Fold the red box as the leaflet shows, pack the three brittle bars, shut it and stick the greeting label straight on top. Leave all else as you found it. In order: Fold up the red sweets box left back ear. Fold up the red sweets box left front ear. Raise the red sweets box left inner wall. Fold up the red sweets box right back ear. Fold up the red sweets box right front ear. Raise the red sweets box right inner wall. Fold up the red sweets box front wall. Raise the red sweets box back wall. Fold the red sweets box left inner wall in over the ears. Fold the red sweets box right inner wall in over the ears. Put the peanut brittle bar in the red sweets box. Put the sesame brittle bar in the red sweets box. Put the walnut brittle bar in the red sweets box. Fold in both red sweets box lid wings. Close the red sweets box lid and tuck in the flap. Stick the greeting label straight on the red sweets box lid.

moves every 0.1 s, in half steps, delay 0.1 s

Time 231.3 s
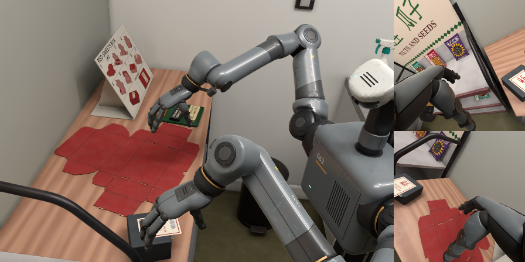C534 R489672514499600500403499475096t517487622i529606624m506607625r482607621e593615561 L496658394501600500597499525096t517513622i529394623m506393625r482393621e578649341

hold
R500496500 L500496500
R500484500e500484500 L500484500e500484500
R500468500e500466500 L500468500e500468500
R500456500e500458500 L501456501e500458500
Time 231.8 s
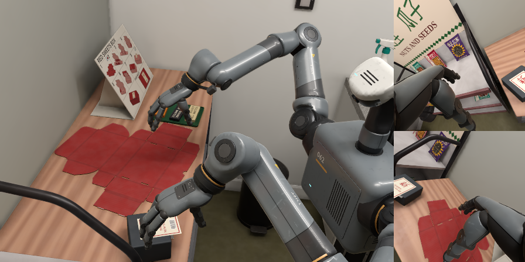C534 R489670514500600500403500475096t517487622i529606624m506607625r482607621e593614561 L496656394501600500597499525096t517513622i529394623m506393625r482393621e578647341

R503448500e501460501 L503448500e499454501
R501450501e501460501 L500450500e499456501
R500456500e500458500 L500458500e500458500
R500460500e500458500 L500460500e500458500
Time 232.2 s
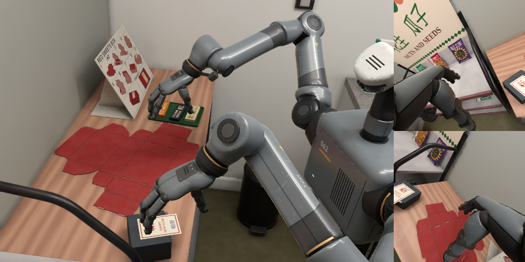C534 R489659514499600500403499475096t517487622i529606624m506607625r482607621e594605561 L496646394501600500597499525096t517513622i529394623m506393625r482393621e578637341

R500458500e500458500 L500458500e500458500
R500460500e500458500 L500458500e500458500
R500462500e500458500 L500460500e501460499
R501462499e500458500 L500462500e501460499
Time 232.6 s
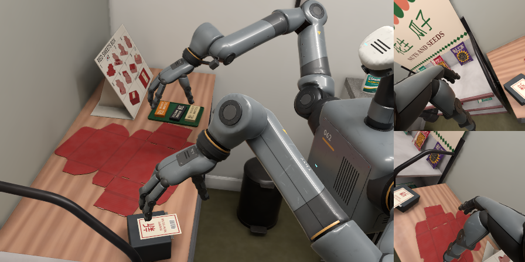C534 R489649514499600500403499475096t517487622i529606624m506607625r482607621e593595561 L496635394501600500597499525096t517513622i529394623m506393625r482393621e578628341

R501468499e500458500 L500468500e503464497
R500482500e499470499 L501482499e503476497
hold
hold
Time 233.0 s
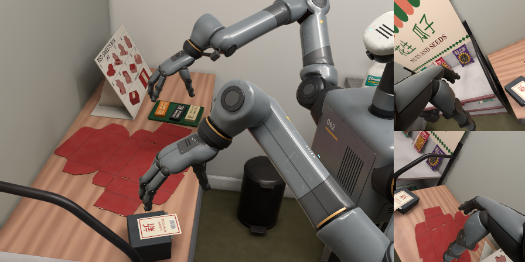C534 R489644514500600500403500475096t517487622i529606623m506607625r482607621e593587561 L497630394501600500597499525096t517513622i529394623m506393625r482393621e578621341

hold
hold
hold
hold
R499502499
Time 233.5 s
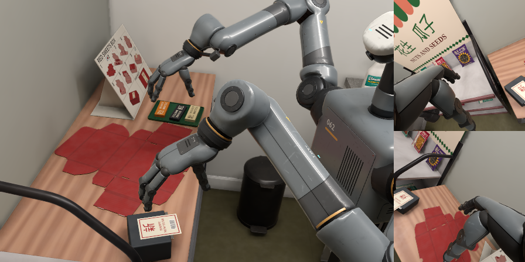C534 R489644514499600500403500475096t517487622i529606623m506607625r482607621e593587561 L496630394501600500597499525096t517513622i529394623m506393625r482393621e578621341

R497508494500498497500e489512509
R496514493e480522517
R493518490500496497500e473530522
R490524485500494494500e466536523
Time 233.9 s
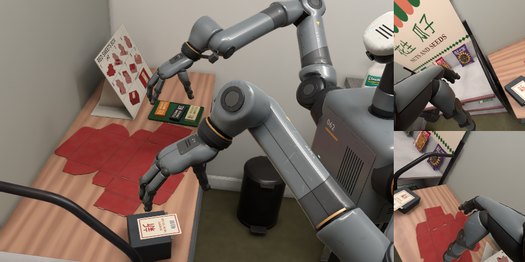C534 R488646513501600500403501474096t517487622i529606623m506607625r482607621e591589563 L496630394501600500597499525096t517513622i529394623m506393625r482393621e578621341

R488530480500496494500e457548525 L500500500
R487534473501496496500e451556525
R485536466501494496500e445562522
R482538461500492497500
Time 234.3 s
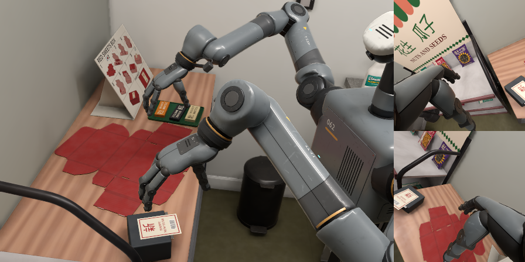C534 R486653508505600501405505471096t517487622i529606623m506607625r482607621e582600568 L496630394501600500597499525096t517513622i529394623m506393625r482393621e578621341

R484538454500492497500
R485538446500494497500
R485536438501494499500
R488534429503494500500
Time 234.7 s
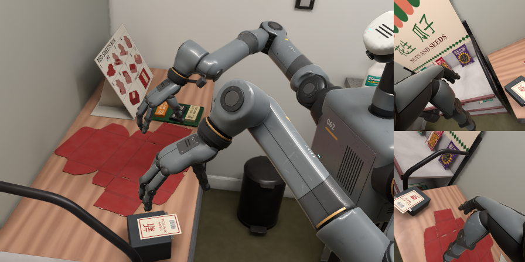C534 R482661497507600501406507466096t517487622i529606623m506607625r482607621e567616570 L496630394501600500597499525096t517513622i529394623m506393625r482393621e578620341

R490530424501496501500e433580471
R495524422500496503500e437578461
R499520421499496504500e444572457
R502514421500498506500e447568448
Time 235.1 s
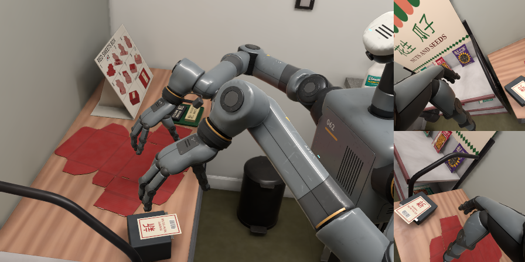C534 R480667481507600502407507463096t517487622i529606623m506607625r482607621e552635564 L496630394501600500597499525096t517513622i529394623m506393625r482393621e578621341

R505510424500498506500e454564447
R507506426499498504500e461556445
R510502432499500504500e468548450
R512500442497500506500e475538454
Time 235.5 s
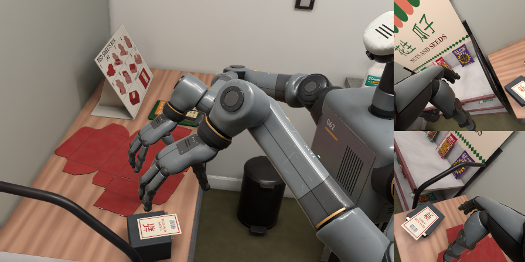C534 R481669464503600502408504462096t517487622i529606623m506607625r482607621e542648552 L496630394501600500597499525096t517513622i529394623m506393625r482393621e578620341

R511498452e481534459
R509496462497500503500e485526466
R509498473e491518475
R505498486
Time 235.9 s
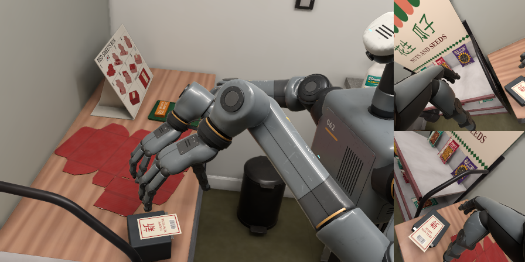C534 R483669455501600500407501462096t517487622i529606623m506607625r482607621e537656542 L496630394501600500597499525096t517513622i529394623m506393625r482393621e578621341

R503500494
hold
hold
hold
B500500497
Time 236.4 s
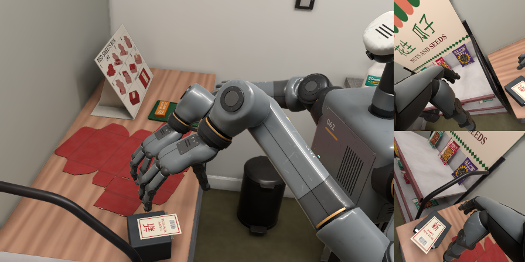C534 R483669453500600500407500462096t517487622i529606623m506607625r482607621e536657540 L496630394501600500597499525096t517513622i529394623m506393625r482393621e578621341

B500500493
B500500486
B500500480
R499500504 B500500473
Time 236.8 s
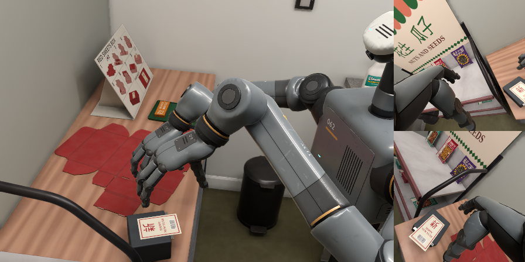C534 R483669456500600500407500465096t517487622i529606623m506607625r482607621e538657542 L495630397501600500597499522096t517513622i529394623m506393625r482393621e576621342

L499500504 B500500469
B500500464
B500500459
B500500454
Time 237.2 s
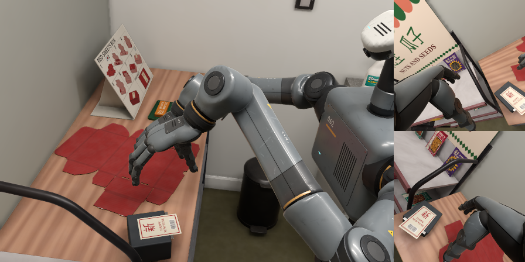C534 R484669471500600500403500474096t517487622i529606623m506607625r482607621e546657551 L489630412501600500599499512096t517513622i529394623m506393625r482393621e566621347

B500500449
B500500445
R501500501 B500500440
B500500436
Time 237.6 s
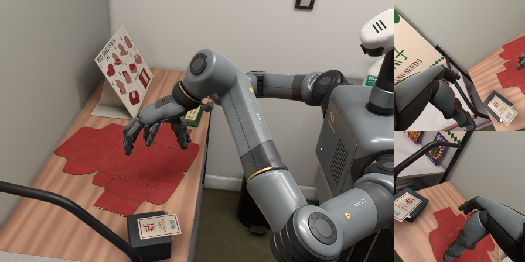C534 R488669494500600500401500490096t517487622i529606623m506607625r482607621e562657562 L484630434501600500600499496096t517513622i529394623m506393625r482393621e550621358

R501498501 L501498501 B500500432
B500500429
R501500501 L501500501 B500500426
R501500501 L501500501 B500500423
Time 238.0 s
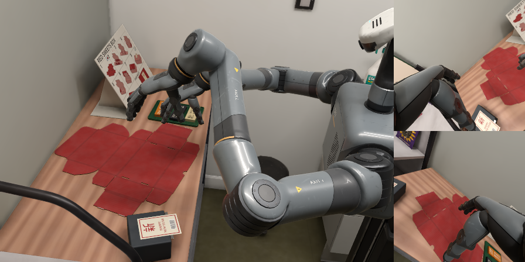C534 R499669523500600500401500511096t517487622i529606623m506607625r482607621e585657574 L482630466501600500597499476096t517513622i529394623m506393625r482393621e531620377

B500500421
B500500419
B500500417
B500500415
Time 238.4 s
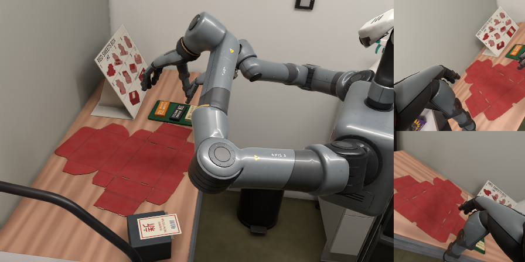C534 R516669549500600500405500531096t517487622i529606623m506607625r482607621e614657581 L488630496501600500590499456096t517513622i529394623m506393625r482393621e515620402

B500500414
B500500414
B500500415
B500500415
